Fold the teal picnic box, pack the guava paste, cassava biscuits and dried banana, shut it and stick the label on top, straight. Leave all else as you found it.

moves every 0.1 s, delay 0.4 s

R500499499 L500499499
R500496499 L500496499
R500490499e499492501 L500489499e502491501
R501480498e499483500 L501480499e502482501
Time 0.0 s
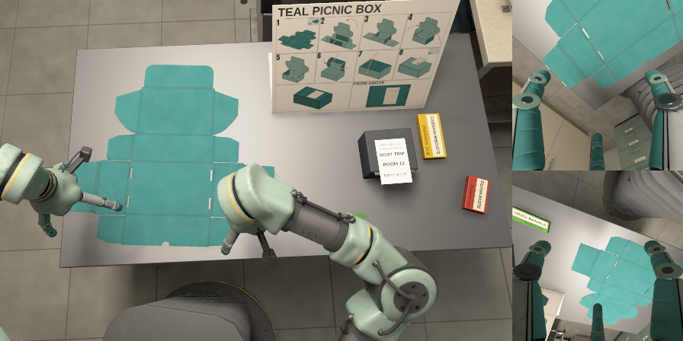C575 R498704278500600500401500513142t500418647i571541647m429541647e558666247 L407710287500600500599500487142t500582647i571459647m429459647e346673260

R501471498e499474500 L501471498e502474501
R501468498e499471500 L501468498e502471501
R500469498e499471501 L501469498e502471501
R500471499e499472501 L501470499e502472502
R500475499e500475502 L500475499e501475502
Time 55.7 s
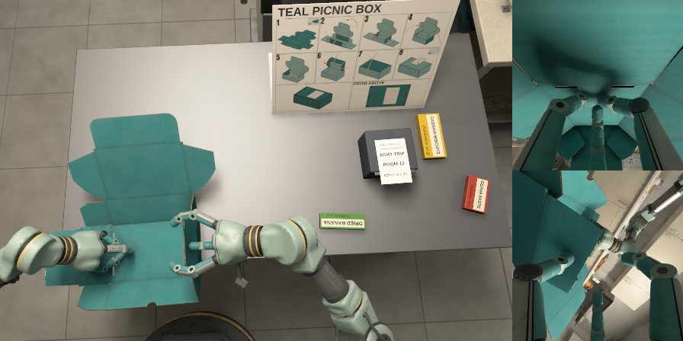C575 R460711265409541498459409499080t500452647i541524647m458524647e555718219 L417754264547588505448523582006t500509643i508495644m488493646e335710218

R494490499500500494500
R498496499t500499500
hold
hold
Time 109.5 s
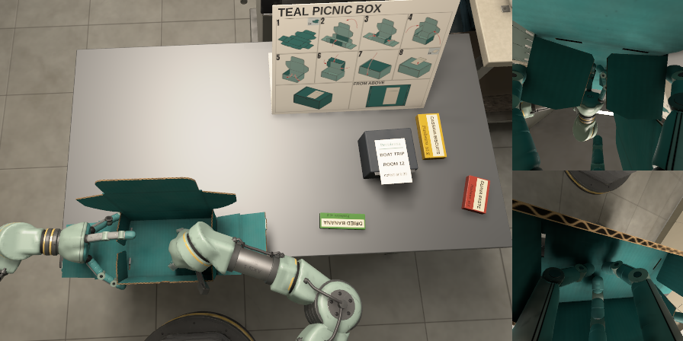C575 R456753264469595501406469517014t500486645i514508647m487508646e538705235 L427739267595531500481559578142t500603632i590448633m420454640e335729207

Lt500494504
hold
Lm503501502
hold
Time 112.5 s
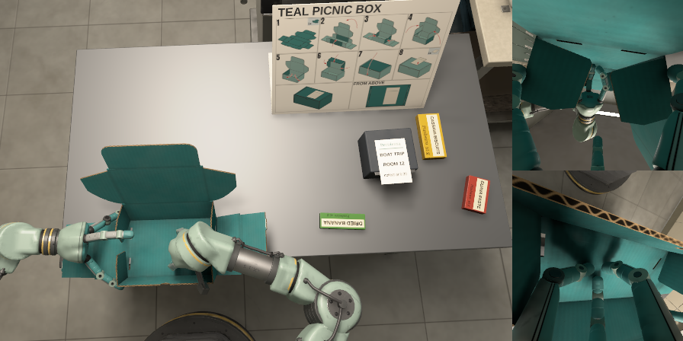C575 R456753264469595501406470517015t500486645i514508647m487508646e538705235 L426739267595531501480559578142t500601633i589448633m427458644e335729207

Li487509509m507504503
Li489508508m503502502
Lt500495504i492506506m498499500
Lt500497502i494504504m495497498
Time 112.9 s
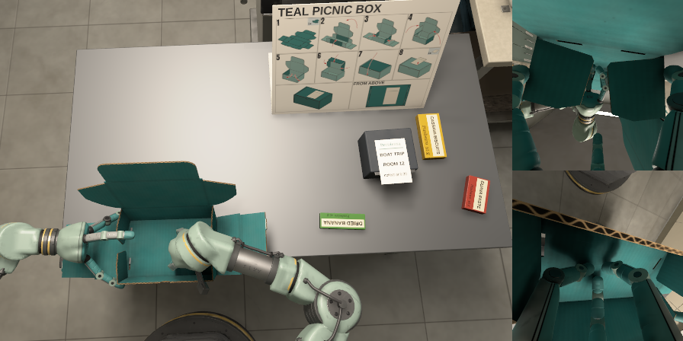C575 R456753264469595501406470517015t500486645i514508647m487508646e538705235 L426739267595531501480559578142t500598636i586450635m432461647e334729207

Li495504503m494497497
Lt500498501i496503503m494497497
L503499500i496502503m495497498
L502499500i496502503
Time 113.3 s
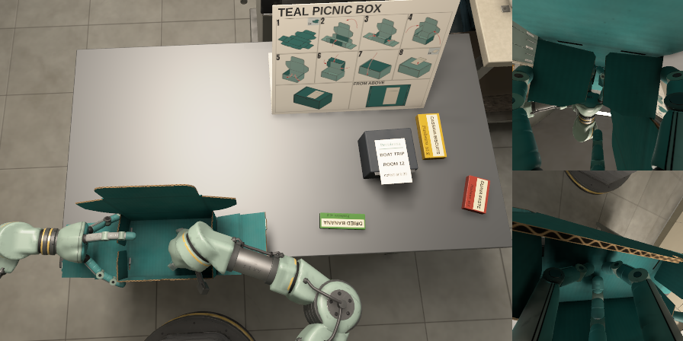C575 R456753264469595501406470517015t500486645i514508647m487508646e538705235 L426739267595531500480559578142t500595638i584452637m434462648e335729207

L501499500t500498501
Rt500481507 L500499500m499499499
hold
Li496503503m499499499
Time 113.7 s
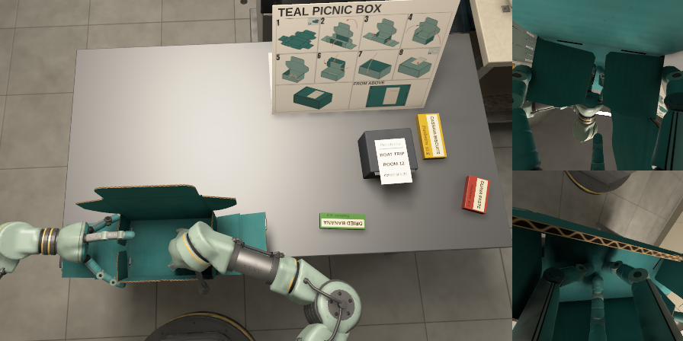C575 R456753264469595501406470517014t500486645i514508647m487508646e538705235 L426739267595531500481559578142t500596638i586450636m428459645e335729207

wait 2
R500487501 Li496502503
R499464503
R499443503
R499430501500500500500t500500499i501501500m498501501
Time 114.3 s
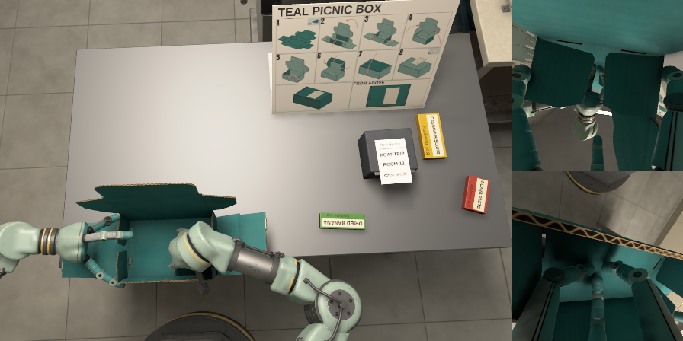C575 R456753264469595501406469517014t500486645i514508647m487508646e538705235 L426739267595531500481559578142t500596638i586450636m426457644e334729207

R505427498501500500500t500512496
R515431498501499501500t500511496i503502500m496502501
R533444501502497504500t500506497i503502500m497502500
R551460504503495507500t500501498i503502500m497502500
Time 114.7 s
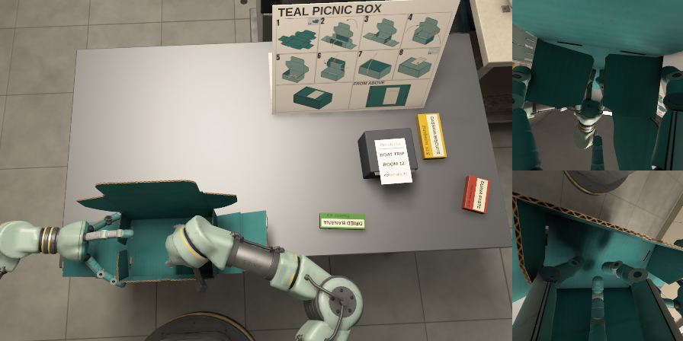C575 R456740265469595500406470517026t500469652i514508647m486508646e537696237 L426739268595531500481559578142t500596638i585449636m426457644e334729207

R564476506503494510500t500497499i505502500m496502500
R571486506504493511500i503502500
R573491506504493512500t500494500i506503500m494503500
R574493506504493512500t500497500i503502500m497502500
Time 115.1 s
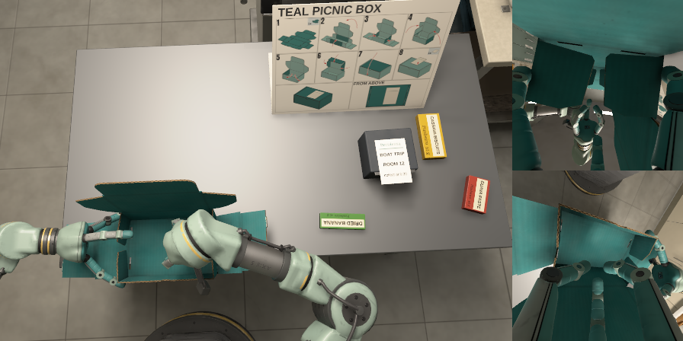C575 R464721266466594501407467514024t500479647i517510647m483510647e544685235 L426739268595530500481559578142t500596638i585449636m426457644e334729207

R573494506504493512500t500493500i507504500m493504500
R572496506505493512500t500497500i503502500m497502500
R567503506505494515500t500491500i508505500m492505500
R559512505504496518500t500497500i503502500m497502500
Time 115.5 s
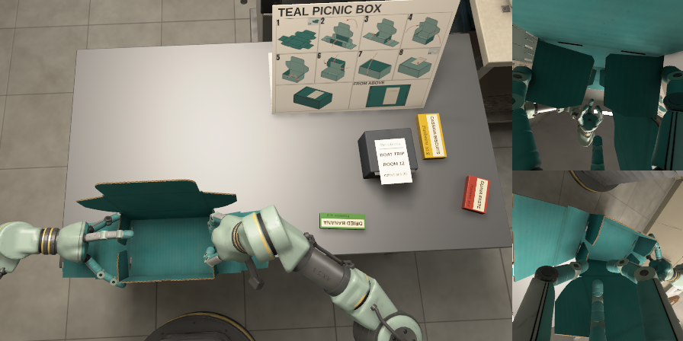C575 R487717268454589502411454506035t500474647i522513647m478513647e562687221 L426739268595531500481559578142t500596638i585449636m426457644e334729207

R547523503503497522500t500490500i509505500m491505500
R536530502502499524500t500497500i503501500m497501500
R527535501502500525500t500490500i509505500m491505500
R521537500502500525500t500498500i503501500m497502500
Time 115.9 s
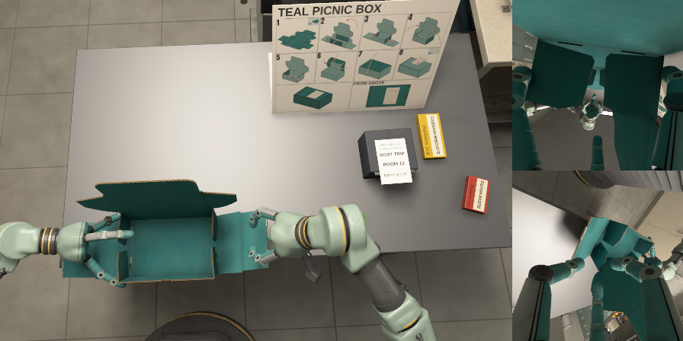C575 R510718271438578502421438497051t500467647i529517647m471517647e573690208 L426739268595531500481559578142t500596638i585449636m426457644e334729207

R510541499501500525500t500491500i509505500m491505500
R498541499501500524500t500493500
R493532499501500517500
hold
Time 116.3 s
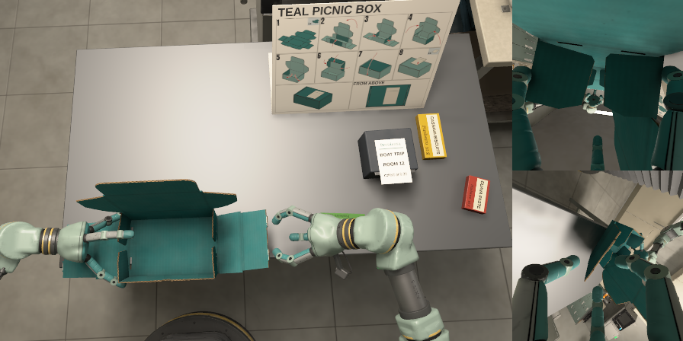C575 R519729271419558503442419495066t500459647i535520647m464521647e577698200 L426739268595531500480559578142t500596638i585449636m426457644e334729207

hold
hold
hold
hold
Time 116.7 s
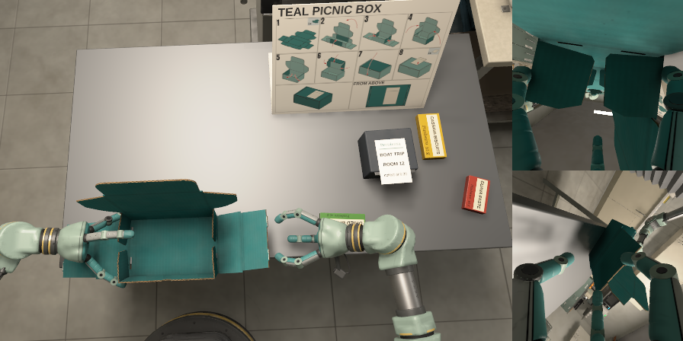C575 R518738271410542503457410494080t500452647i541524647m459524647e575707199 L426739268595531500480559578142t500596638i585449636m426457644e334729207

hold
hold
R497498499
R496498498
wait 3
R488505501500500501500
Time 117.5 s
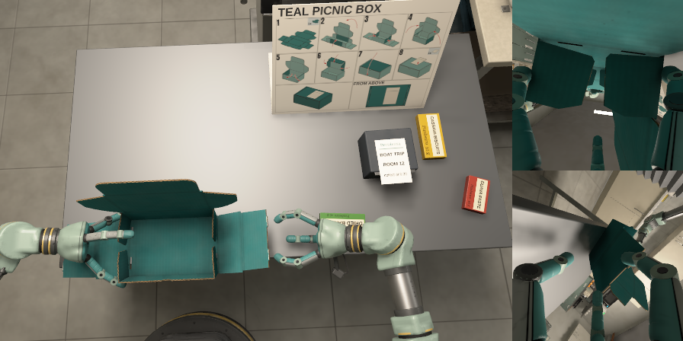C575 R517738271409542503457410494080t500452647i542524647m458524647e575707199 L426739268595531500481559578142t500596638i585449636m426457644e334729207

R478510503500499502500e491507511
R469507503500498504500e489510513
R467498502500498505500
R467487500500499506500
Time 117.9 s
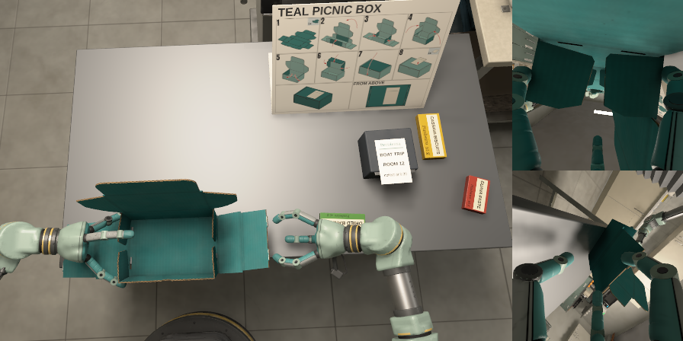C575 R516739271409542503458410494080t500452647i542524647m458524647e575707199 L426739268595531500481559578142t500596638i585449636m426457644e334729207

R469480498500500505500
R468477497500500504500
R467477496
R465479497
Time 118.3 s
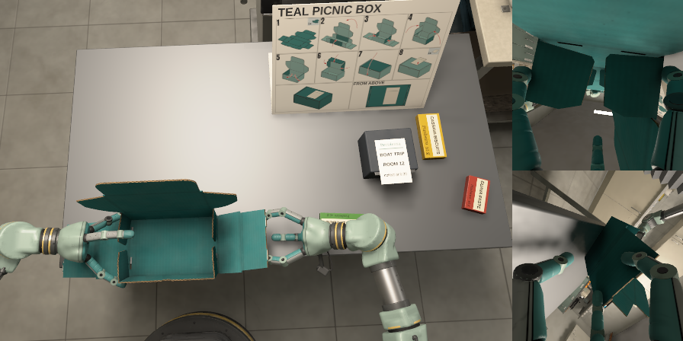C575 R505739272407537501463407494080t500452647i542524647m458524647e572710202 L426739268595531500481559578142t500596638i585449636m426457644e334729207

R464481497
R462484497
R463487496
R473491496
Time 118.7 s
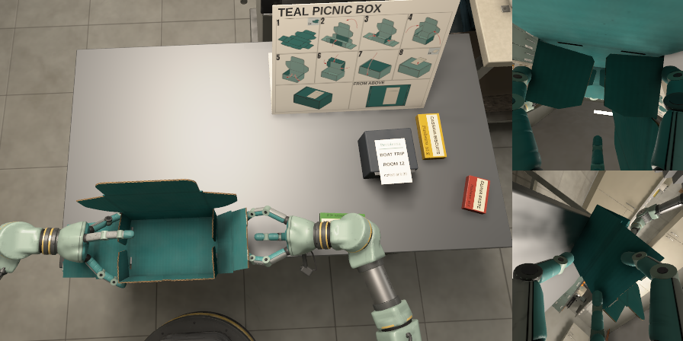C575 R496733272406535501465406494080t500452647i542523647m458524647e572710203 L426739268595531500481559578142t500596638i585449636m426457644e334729207

hold
R494497498
Ri500501500
hold
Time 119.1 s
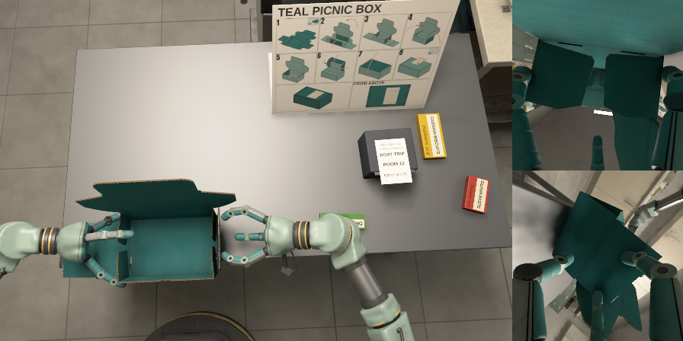C575 R485729271406535501465406494080t500452647i542523647m458524647e570711206 L426739268595531500481559578142t500596638i585449636m426457644e334729207

hold
R496500498500500507500i500502499
R492502497501500514500 Lt500497502i496505503m501501501
R489504496500500519500 Lt500493504i490508506m508505504
R488504495500500520500 Lt500488506i484512509m516509506
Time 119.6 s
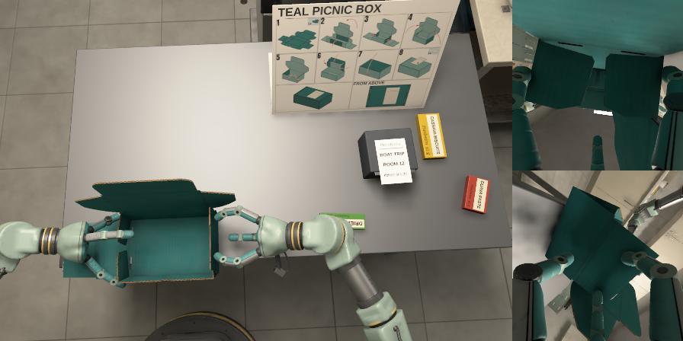C575 R484728271406534501466406494080t500452647i542524647m458524647e569711206 L426739268595531500481559578142t500596638i585449636m426457644e334729207

R492502496500501515500 Lt500486506i482513510m519511506
R495500497 Lt500492503i489509506m508505502
Ri501500501 Lt500494504i493507505m500500501
Lt499497503i496506504m494496499
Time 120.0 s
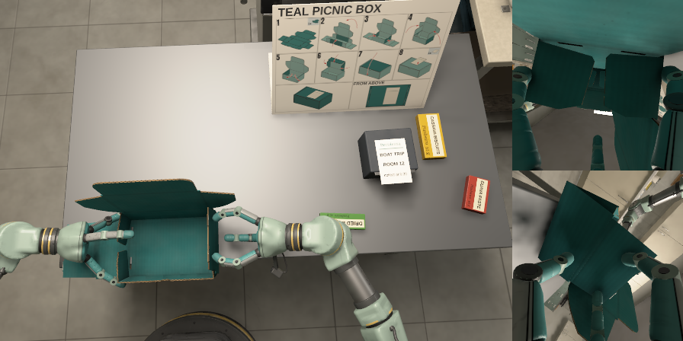C575 R481729270402518501482402493080t500452647i541525646m458524647e567718205 L426739268595531500481559578142t500594639i581452638m433461647e334729207

Lt499497501i498505502m492496498
Ri501499501 Lt499498501i499503502m493496498
Li499502501m494497498
Lt500498501m495497498
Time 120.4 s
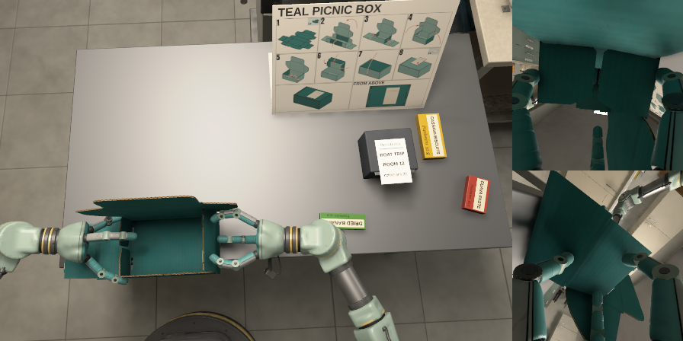C575 R480729270401511502489401493080t500452647i541525646m458524647e566721204 L426739268595531500481559578142t500592641i579454641m439465650e334729207

Rt500501500 Lt500498501i497502501
Li497502502m497498499
Li497502502m498499499
hold
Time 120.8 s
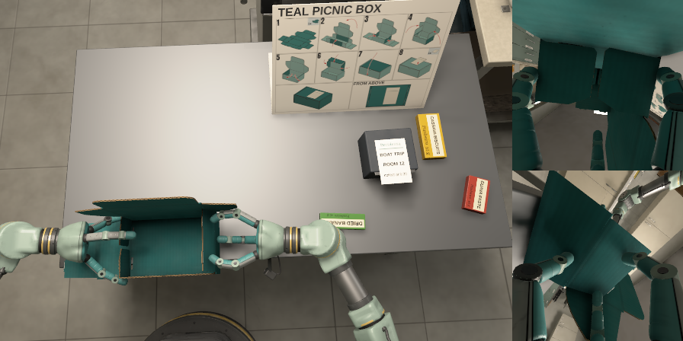C575 R480729270401511502489401493081t500452647i542524647m458524647e566721204 L426739268595531500481560578142t500593641i582453640m432461648e334729207

Ri500500499 L499499498m499499499
Lt500498501
hold
hold
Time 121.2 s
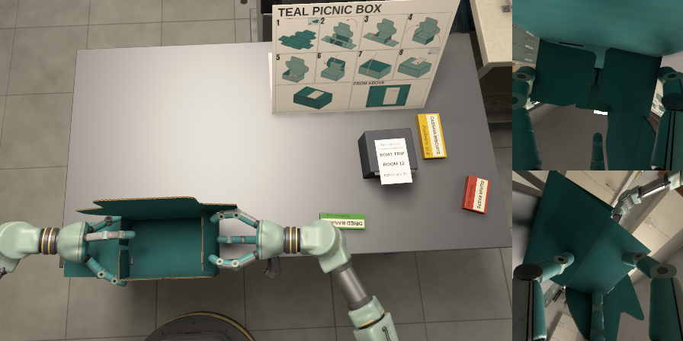C575 R480729270401511502489401493080t500452647i542524647m458524647e566721204 L426739268595531500481559578142t500594640i583452638m429459647e334729207

R496499499500500493500
R493499499500500487500
R491498499500500481500
R491499500500500479500t500501500i498499501m502499500
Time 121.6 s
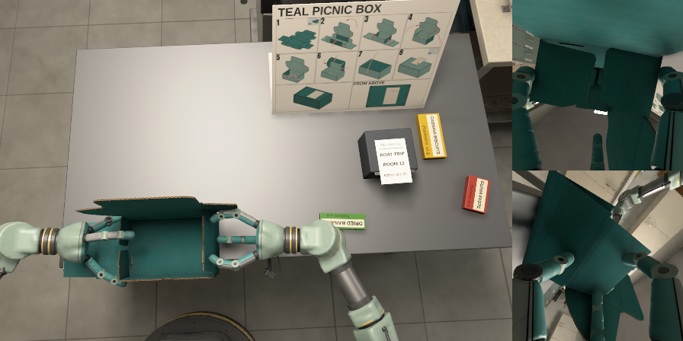C575 R480729270401511502489401493080t500452647i542524646m458524647e566721204 L426739267595531500481559578142t500594640i583451638m428458646e334729207

R490499500500500478500i498500501m501500500
R490500500500500478500i499500501
R490501500500501478500t500504500i494497500m505497499
R490502499500501477500t500508499i489494499m510494498
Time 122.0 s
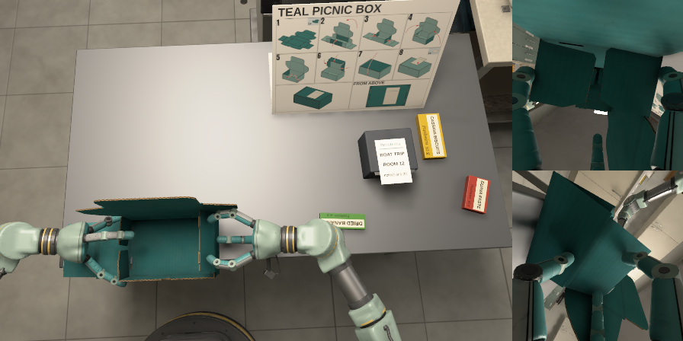C575 R478730270403524501476403494080t500452647i542524646m458524647e567715207 L426739267595531500481559578142t500594640i583451638m428458646e334729207

R490502499500501477500t500513498i483490497m516491497
R490503499500501477500t500499500i500499500m499501500
R490503500500500478500m493504501
R491504500500500479500t500493501i508504502
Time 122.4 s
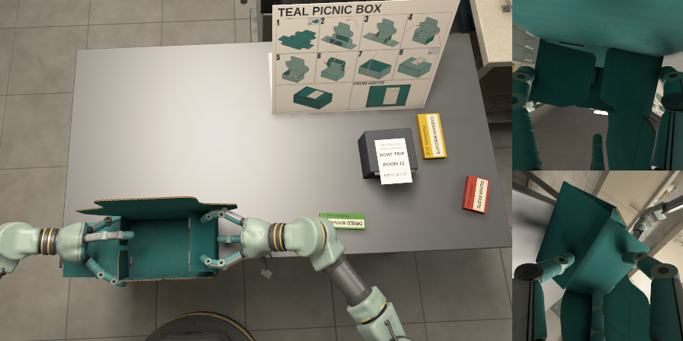C575 R475731270411546501454412494075t500455647i541524647m461522647e567707212 L426739267595531500480559578142t500595639i583451638m428458646e334729207

R493503499500500485500i508504501
Rt500499500
R498500498i505502501
Rt500501500i504501501
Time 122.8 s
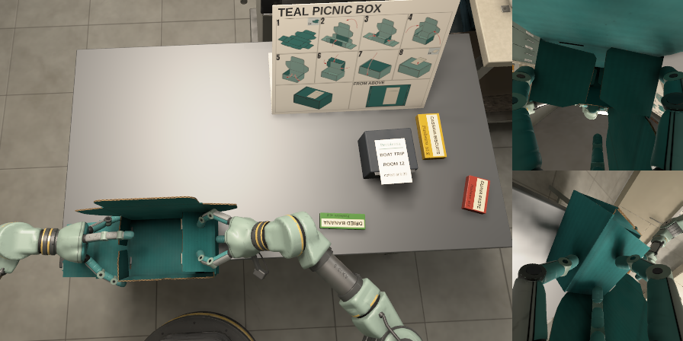C575 R473733270426567501433426494067t500457647i535520646m464521646e563699218 L426739267595531500480559578142t500595639i583451638m428458646e334729207

R499499498501500499500
hold
hold
Ri502499500
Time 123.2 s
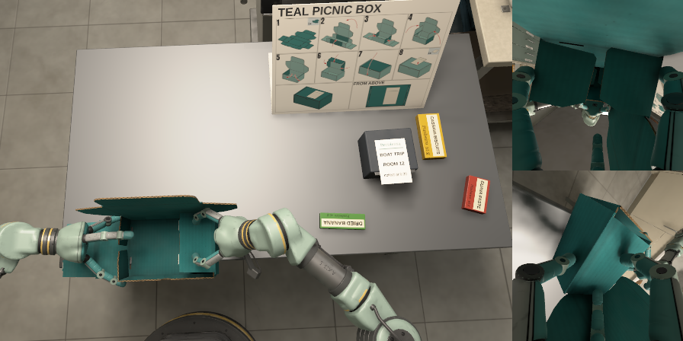C575 R472733270433574501426433495074t500455647i540523647m462522646e562697220 L426739267595531500481559578142t500595639i583451638m428458646e334729207

R498501499500500496500t500502500i499499500m502499500 Lt500494503i492505505m504503502
R497505499500500489500t500507499i492495499m508496499 Lt500490504i487508507m512507504
R495508499500500483500t500513497i484490496m516491496 Lt500485506i480512510m519511506
R494511500500500479500t500512497i483490496m515491496 Lt500485506i480513509m518510504
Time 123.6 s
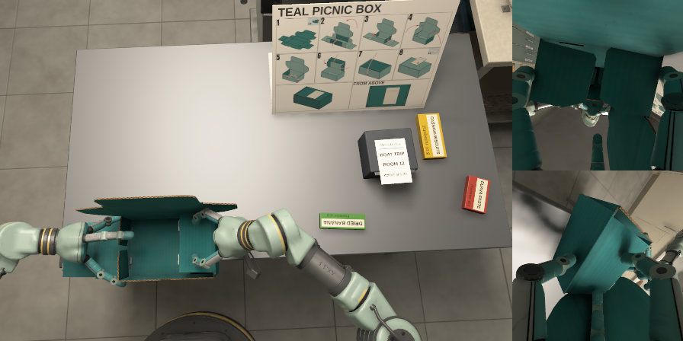C575 R472733270433574501426433494074t500456647i540524647m461522646e562697220 L426739267595531500481559578142t500594639i583451638m428458646e334729207

R493512500500500477500t500508499i491494499m507496499 Lt500485506i481513508m513508503
R494514499500500476500t500504500i500499501m498501502 Lt500487506i483513508m506504502
R494516499500500476500 Lt500490505i487511507m498499501
R494518499500500476500i502500501 Lt500493503i491509505m492495499
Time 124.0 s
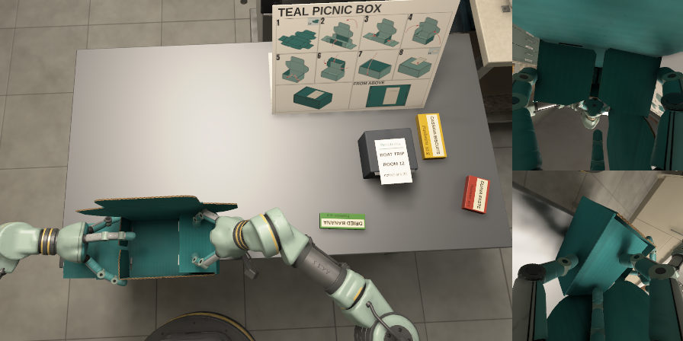C575 R471736270445583501417445495052t500463645i529518644m474515644e558693224 L425739267595531500480559578142t500590641i578453641m445468651e334729207

R496514499500500480500 Lt499495502i494507504m489493497
R498510499m500499500 Lt499496502i496506504m489493497
Rt500501500i502500500m498500500 Lt499497502i497505503m491495497
Rt500500501i504501501m497501501 Lt500497501i497504502m493496497
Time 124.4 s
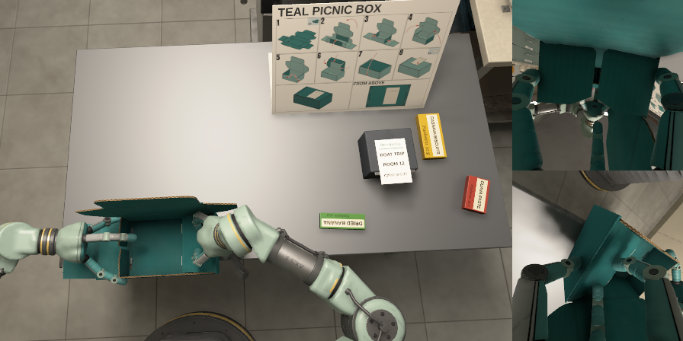C575 R471740270465594500406465495050t500464645i528517645m474516645e549686232 L425739268595531501480559578142t500590642i578453641m448470653e334729207

Rt500499501m496501501 Li498503502m495497498
Ri504501501m495501501 Lt500497501i498502501m496498498
Rt500499500i504501501 Lm497498499
R500501499500500498500t500505500i497498500m502497500 Lt500498501i498502501m497499499
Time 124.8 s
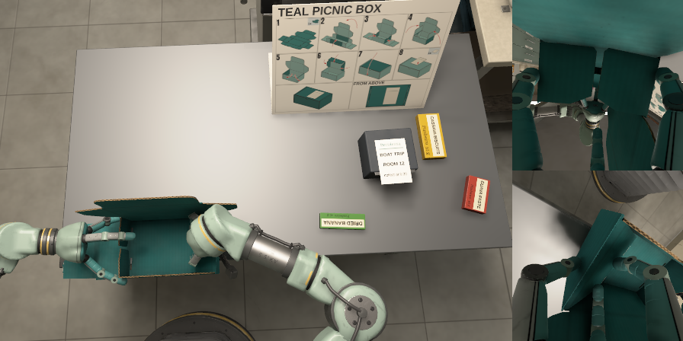C575 R470743270479598501402479494052t500464646i529518645m473517645e544684235 L425739267595531500480559578142t500592641i580454641m436463649e334729207

R500506499500500492500t500512497i488492496m512492496 Lm498499499
R500512499500500485500t500516496i483489495m517489495
R499517499500500479500t500516495i484490494m517489494
R498518499500499477500t500515496i488492496m513491495 Lt500497502i497503502m501500501
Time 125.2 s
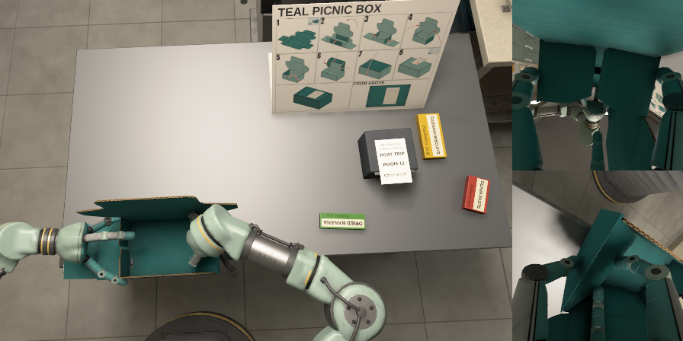C575 R470743270479598500402479494059t500462646i533520646m469519646e544684235 L426739267595531500481560578142t500592641i580453640m431460647e334729207

R499513499t500515496i491494497m510493496 Lt500496502i495503503m502501501
R501507499500500493500t500515496i492495497m508494497 Li493504504m504502502
R504504499500500500500t500516495i493494497m507493497 Lt500495502i491506505m506503502
R506504499500500504500t500516494i493493496m507492496 Lt500494503i490507506m506504502
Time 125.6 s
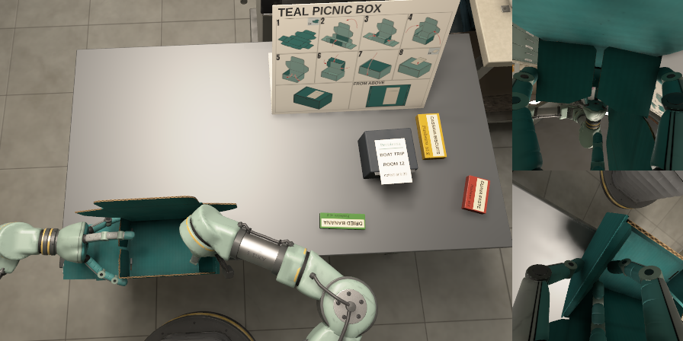C575 R471747270495600500400495495028t500472644i517510641m484511642e535681239 L426739267595531500481559578142t500592641i581453639m430460647e334729207

R506504499499500505500t500516494i493492496m508491495 Lt500493503i489507506m506504502
R507503498499500505500t500516494i492491495m508490494
R507503498499500505500t500518493i490489493m511488493 Lt500495502i491507505m501500500
R507503499500500505500t500519493i489488493m511487493 Lt500497501i493506504m497498499
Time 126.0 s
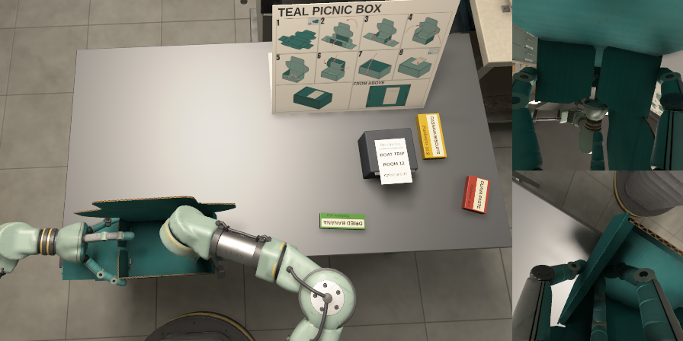C575 R472748271504600501400504494021t500475644i511511641m490511641e533680240 L425739267595531500481559578142t500591641i580453640m436463649e334729207

R507502499500500505500t500519492i488486492m512485491 Lt500498501i494506504m495497498
R507502499500500504500 Lt500498501i495505503m494497498
R507503499499500504500t500519491i488485490m513484489 Lt500498501i496504503m495497498
R506503499t500521490i486483488m515483488 Lt500498501i497504502
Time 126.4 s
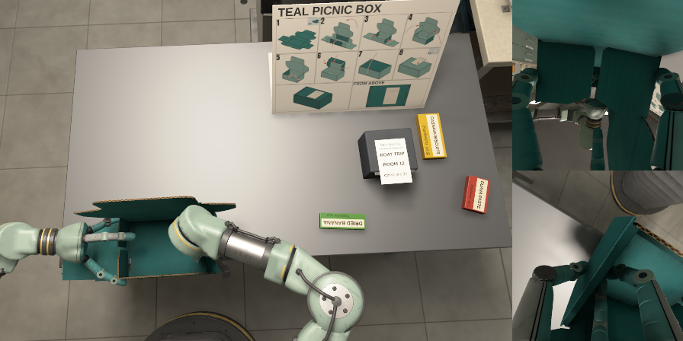C575 R473748271499600500400499494019t500479644i509513641m492513641e537681239 L425739267595531500481559578142t500590642i580452640m439465650e334729207

R505503498500500502500t500521490i485483488m515482487 Lt500499501i497503502m497498499
Rt500521489i484483487m516482486 Li497503502
R503502498500500501500t500520489i483484486m517483486
Rt500519490i482487486m518486486
